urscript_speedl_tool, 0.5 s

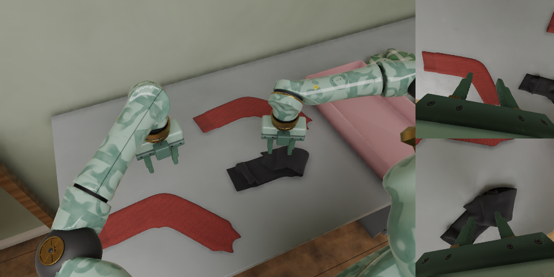R 201 688 500, 9 100 -1, 98 -9 -15, 44. L -119 605 401, 0 100 -1, 91 0 41, 52. Base. Camera 750, -1 78 62, 100 1 0

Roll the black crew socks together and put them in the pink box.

speedl(in_tool([0.002, 0.010, 0.041, -0.17, -0.02, 0.20]), a=5) # right
rq_move(153) # right
speedl(in_tool([0.000, 0.000, 0.000, 0.00, 0.00, 0.00]), a=5) # left
rq_move(134) # left
set_base([0.000, 0.000, 0.000])
